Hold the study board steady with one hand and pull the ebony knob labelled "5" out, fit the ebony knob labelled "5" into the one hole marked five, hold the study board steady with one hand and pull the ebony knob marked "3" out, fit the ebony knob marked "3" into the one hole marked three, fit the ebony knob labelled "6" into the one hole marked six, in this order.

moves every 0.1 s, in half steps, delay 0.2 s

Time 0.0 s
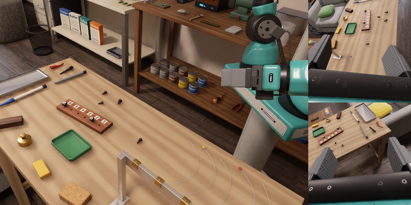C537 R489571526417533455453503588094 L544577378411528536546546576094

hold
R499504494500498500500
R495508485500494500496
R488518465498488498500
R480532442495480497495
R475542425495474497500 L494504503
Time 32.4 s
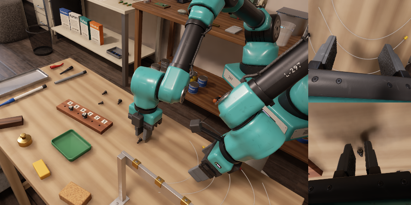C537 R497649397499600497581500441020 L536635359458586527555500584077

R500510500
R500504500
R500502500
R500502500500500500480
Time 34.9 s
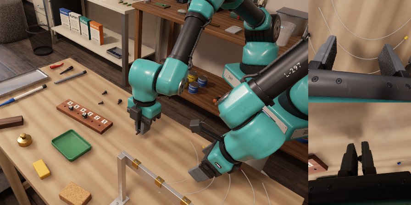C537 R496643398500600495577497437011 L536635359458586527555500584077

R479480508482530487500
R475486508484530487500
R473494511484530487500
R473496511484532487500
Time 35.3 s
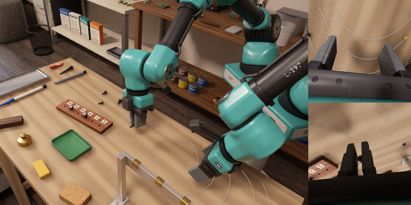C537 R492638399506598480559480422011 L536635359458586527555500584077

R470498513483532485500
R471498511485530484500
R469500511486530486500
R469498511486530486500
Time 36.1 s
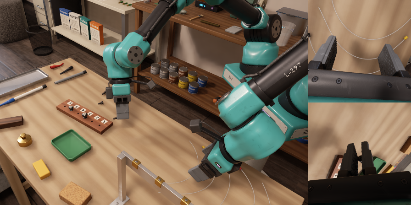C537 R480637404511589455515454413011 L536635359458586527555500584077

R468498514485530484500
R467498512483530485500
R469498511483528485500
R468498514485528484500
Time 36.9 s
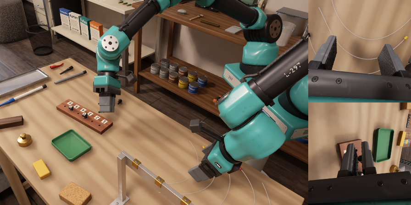C537 R465636409504572431461437432011 L536635359458586527555500584077

R466498514483528485500
R464498516483528483500
R466496516483528483500
R464496516483528483500
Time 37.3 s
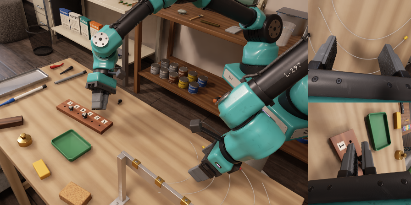C537 R458636412497564423442436449011 L536635359458586527555500584077

R466496514483528483500
R464498516483528481500
R464496514483526481500
R464498516483526483500
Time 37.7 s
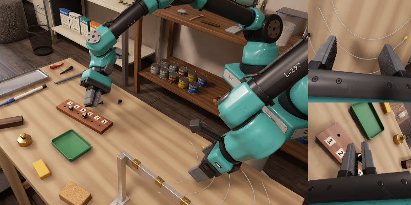C537 R450635416487554417423441474011 L536635359458586527555500584077

R464498516481526483500
R462498516481528481500
R464498516481526481500
R464498516481526481500
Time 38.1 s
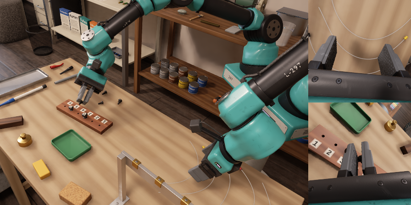C537 R442635419477545414413451498011 L536635359458586527555500584077

R463498518481526483500
R463498518479526483500
R465500518479524481500
R466504518479524481500
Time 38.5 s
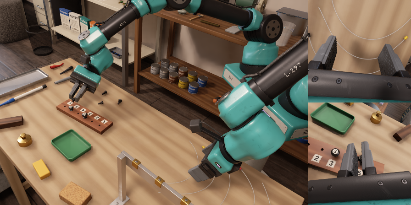C537 R435634422467537413409463519011 L536635359458586527555500584077

R470508513481524481500
R470514513480524479500
R476518512481520481500
R480522512483516485500
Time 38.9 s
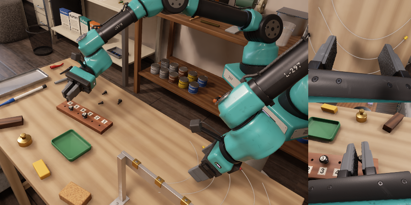C537 R427636426454529416411484543011 L536635359458586527555500584077

R485520507488512488500
R493512505493508493500
R496508503497504496500
hold
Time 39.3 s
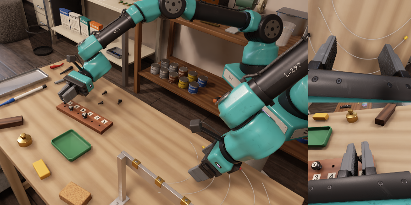C537 R423639428449525418415498553011 L536635359458586527555500584077

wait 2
R502502498
R501502494
hold
R500502498
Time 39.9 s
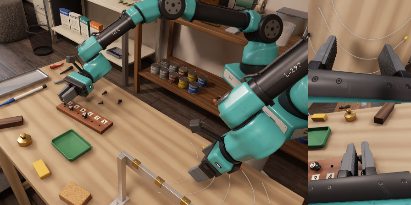C537 R422641428447525419416500554011 L536635359458586527555500584077

hold
R500504500
R500504502
R500506500
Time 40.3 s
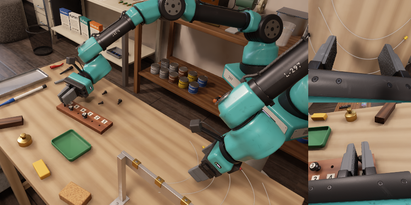C537 R423641427448525419416500554011 L536635359458586527555500584077

R500504500
R500504500
hold
hold
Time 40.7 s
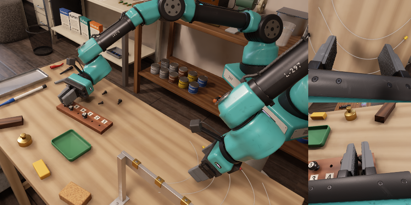C537 R422642427447525419416500554011 L536635359458586527555500584077

hold
R500504500
R500506500
R500506500
R500508500
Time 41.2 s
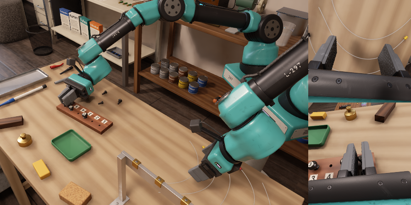C537 R423642428447525419416500554011 L536635359458586527555500584077

R500508500
R500510500
hold
hold
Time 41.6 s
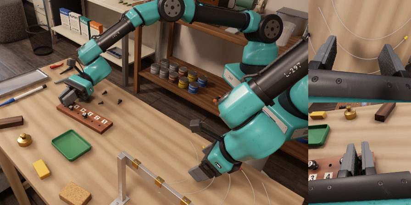C537 R423643428448525419416500554011 L536635359458586527555500584077

R500504500
R500502500
R500500500
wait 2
R500500500500500500510
R500500500500500500507
hold
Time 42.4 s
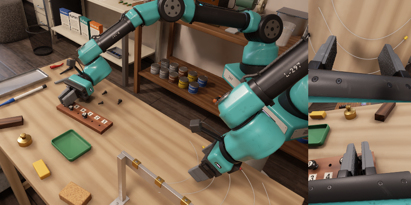C537 R423643428448525419416500554011 L536635359458586527555500584077

hold
R500496500502500498500
R500492502505500495500
R500486502509500494500
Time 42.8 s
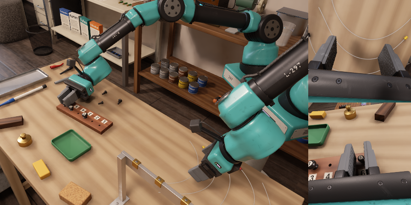C537 R423643428448525419416500554018 L536635359458586527555500584077

R500484502509500494500
R500488500507500495500
R502496500
hold
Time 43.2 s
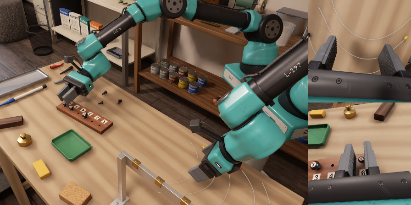C537 R423640428449532420416501554018 L536635359458586527555500584077

hold
hold
R500498500500500500482
hold
hold
